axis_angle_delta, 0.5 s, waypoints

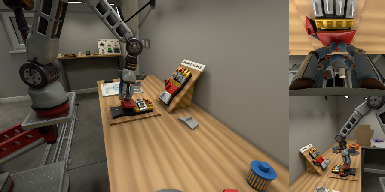R 655 -172 102, -25 -2 -97, 0 -100 2, 0, tips 18 -6 145, 18 8 146, -18 5 145, -18 -4 145. Base. Camera 519 -802 409, 33 84 -43, 93 -36 0

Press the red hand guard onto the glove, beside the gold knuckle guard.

position: -0.2 0.7 -1.0; rotation: 0.44 0.15 -0.88 1.7; thumb: 0.0 3.8 -3.1; index: 0.0 -5.2 -5.4; middle: 0.0 -4.8 -5.1; ring: 0.0 4.8 -5.1
base: 0.0 0.0 0.0
